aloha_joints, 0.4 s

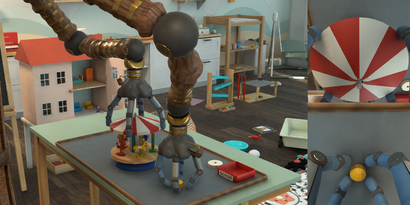R joints 54 68 -134 100 54 -55 -78, 504 -268 26, 0 0 -100, -82 58 0, 48, tips 0 -35 178, 33 -1 178, 0 32 178, -33 -1 178. L joints 37 45 -104 113 43 -96 -46, 460 -9 170, 0 0 -100, 58 82 0, 189, tips 0 107 179, 104 1 179, 0 -102 180, -104 1 179. Torso joints 524. Camera -140 -1477 679, 40 88 -26, 91 -42 -1
[0.645, 0.783, -1.823, 1.972, 0.755, -1.682, -0.802, 0.97, 0.000, 0.107, 0.179, 0.104, 0.001, 0.179, 0.000, -0.102, 0.180, -0.104, 0.001, 0.179, 0.948, 1.184, -2.342, 1.743, 0.938, -0.963, -1.365, 0.24, 0.000, -0.035, 0.178, 0.033, -0.001, 0.178, 0.000, 0.032, 0.178, -0.033, -0.001, 0.178, 0.524]

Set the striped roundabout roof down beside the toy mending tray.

[0.642, 0.788, -1.812, 1.984, 0.765, -1.697, -0.798, 0.89, 0.000, 0.094, 0.183, 0.076, 0.000, 0.184, 0.000, -0.079, 0.183, -0.077, 0.001, 0.183, 0.953, 1.199, -2.335, 1.767, 0.945, -0.975, -1.360, 0.53, 0.000, -0.065, 0.179, 0.063, 0.000, 0.179, 0.000, 0.063, 0.179, -0.064, 0.000, 0.179, 0.524]
